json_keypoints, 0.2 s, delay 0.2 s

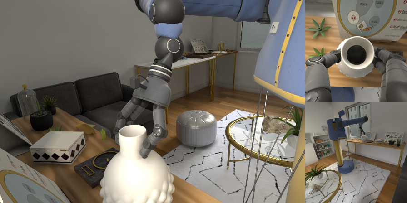R 676 330 1029, 38 38 -84, 70 -72 0, 62, tips 0 -41 176, 15 42 178, -15 44 178. Base. Camera 609 797 1306, 3 -94 -33, -100 -1 -5
{"arm": {"points": [630.1, 285.2, 1130.3, 647.5, 359.5, 1029.1, 704.5, 301.1, 1029.0], "thumb": [0.0, -41.2, 176.3], "index": [15.2, 42.0, 177.8], "middle": [-15.2, 44.0, 177.9]}, "base": [0.0, 0.0, 0.000]}

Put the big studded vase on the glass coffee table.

{"arm": {"points": [629.5, 285.5, 1185.7, 652.1, 354.7, 1084.7, 698.7, 307.1, 1084.4], "thumb": [0.0, -11.6, 167.0], "index": [15.2, 16.1, 171.8], "middle": [-15.2, 17.1, 171.9]}}
